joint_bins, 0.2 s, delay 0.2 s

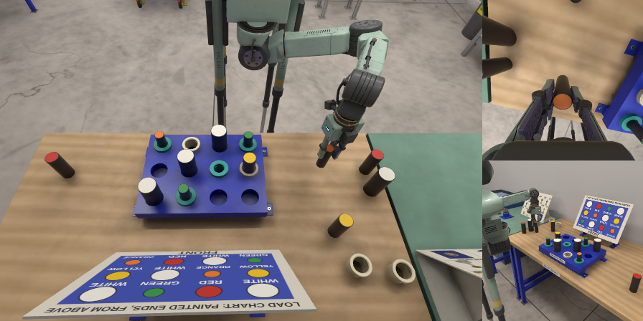R joints -81 105 73 105 -109 -102 -43, 637 205 137, 0 0 -100, 26 -97 0, 29. Torso joints 618. Base. Camera 1078 -81 770, -54 3 -84, 2 100 3

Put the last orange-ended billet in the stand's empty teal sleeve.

141 139 124 127 115 127 109 41 127 128 128 128
